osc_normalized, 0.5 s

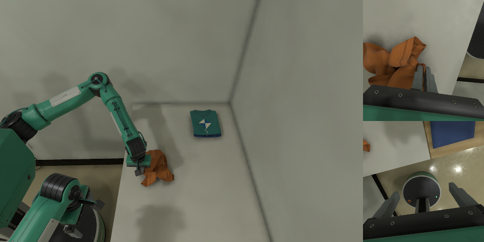R 488 -115 268, 0 0 -100, 0 -100 0, 110. L 612 180 60, 0 1 -100, -100 0 0, 5. Base. Camera 799 -352 1018, 1 68 -73, 100 3 4

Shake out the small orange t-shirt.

[0.000, 0.000, 0.000, 0.000, 0.000, 0.000, -1.00, 0.037, 0.043, 0.606, 0.000, 0.000, 0.000, 0.92, 0.000, 0.000, 0.000]
